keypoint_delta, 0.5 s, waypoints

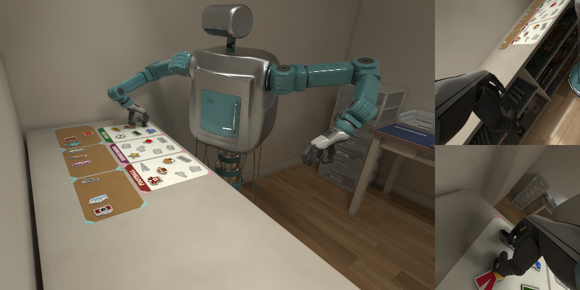R -397 529 1358, 0 100 1, 84 0 54, 20, tips 17 22 107, 17 72 108, 6 43 74. L 358 403 767, 0 100 0, 95 0 33, 28, tips 16 -17 107, 16 -76 107, 6 -44 75. Base. Camera 535, 3 41 91, 100 -7 0

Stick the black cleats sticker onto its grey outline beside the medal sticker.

R492506515503500501496500496t500500500i500499500m500500500 L500500500496500499505500502t500500499i500500500 B501500500
